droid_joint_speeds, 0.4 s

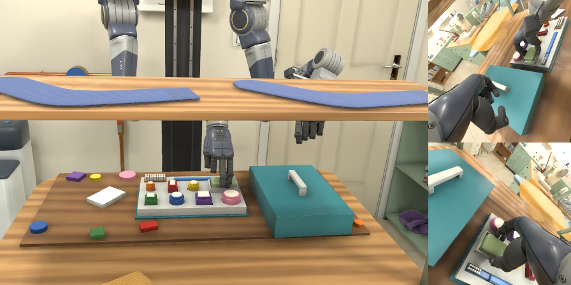R joints -16 34 -43 76 -8 -82 59, 494 87 64, 0 0 -100, 100 -1 0, 39, tips 16 18 125, 24 72 126, 6 71 125, -10 43 56, -22 42 51. L joints 45 25 -17 101 41 -102 -46, 455 310 151, 0 0 -100, -82 58 0, 11, tips 18 -28 107, 17 -66 108, 6 -44 74, -10 -40 66, -21 -39 60. Torso joints 689. Base. Camera 1468 -67 541, -93 12 -35, 11 99 4

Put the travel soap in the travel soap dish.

[0.08, -0.04, 0.03, 0.15, -0.01, -0.10, -0.04, 0.24, 0.000, -0.048, 0.000, 0.000, 0.052, 0.000, 0.001, 0.056, 0.000, 0.001, -0.004, 0.016, -0.001, -0.002, 0.008, 0.00, 0.00, 0.00, 0.00, 0.00, 0.00, 0.00, 0.88, 0.000, 0.000, 0.000, 0.000, 0.000, 0.000, 0.000, 0.000, 0.000, 0.000, 0.000, 0.000, 0.000, 0.000, 0.000, 0.000, 0.000, 0.000, 0.000]
